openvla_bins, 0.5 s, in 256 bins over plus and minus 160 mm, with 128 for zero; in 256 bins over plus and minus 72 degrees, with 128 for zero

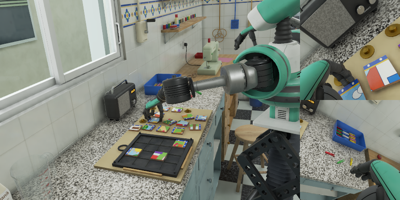R 529 -283 1481, 8 93 36, -73 -19 66, 96, tips 15 -12 123, 21 106 124, 4 106 125, -13 107 122, -28 104 102. L 25 100 1446, 8 93 36, 90 9 -42, 51, tips 15 -13 124, 24 -80 126, 6 -80 125, -10 -40 63, -21 -39 57. Base. Camera 638, -8 -93 -36

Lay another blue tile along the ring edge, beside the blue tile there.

128 128 128 128 128 128 255 128 128 128 128 128 128 128 128 128 128 128 128 128 128 128 114 114 78 131 126 129 97 128 128 128 128 128 128 128 128 128 127 127 125 128 127 125 128 128 128
